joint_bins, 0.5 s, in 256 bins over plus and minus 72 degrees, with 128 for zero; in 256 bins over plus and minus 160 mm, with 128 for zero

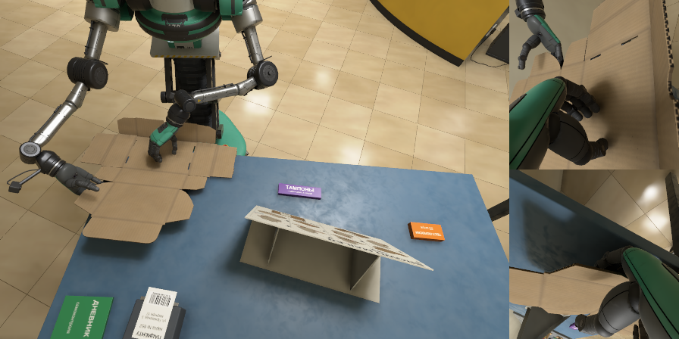R joints 58 14 9 38 55 -85 92, 688 -211 854, 37 93 1, 3 0 -100, 60, tips 15 9 124, 21 84 125, 4 84 125, -13 85 122, -27 88 109. L joints 47 24 -58 102 37 -59 -11, 497 -47 800, 27 4 -96, -39 92 -7, 38, tips 12 -20 124, 21 -73 125, 4 -72 125, -13 -75 122, -28 -77 109. Torso joints 227. Base. Camera 1080 217 1631, -52 6 -85, 5 100 4

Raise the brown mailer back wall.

105 124 137 160 139 134 104 159 128 128 128 128 128 128 128 128 128 128 128 128 127 128 129 128 128 128 128 128 128 128 88 127 133 130 128 126 129 128 127 128 128 128 128 128 128 128 128 128 128 128
